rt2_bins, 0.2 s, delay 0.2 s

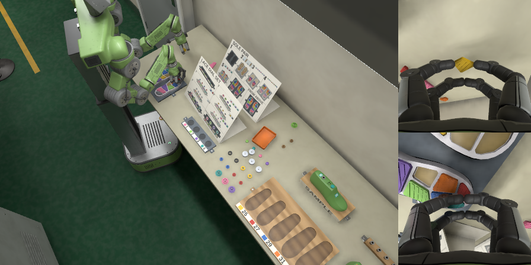R 346 -45 26, 14 -11 -98, 72 70 2, 0, tips 18 -8 124, 18 7 124, -18 7 129, -18 -7 129. L 451 164 68, 20 -1 -98, 7 100 0, 29, tips 18 22 131, 18 -24 131, -18 -6 130, -18 6 130. Base. Camera 205 -1303 1593, 8 47 -88, 95 -30 -8

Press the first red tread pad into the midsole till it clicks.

0 128 128 137 128 128 128 193 128 119 128 128 139 128 128 140 129 128 116 129 129 128 128 128 128 128 226 128 128 128 128 128 128 128 128 128 128 128 128 128 128 128
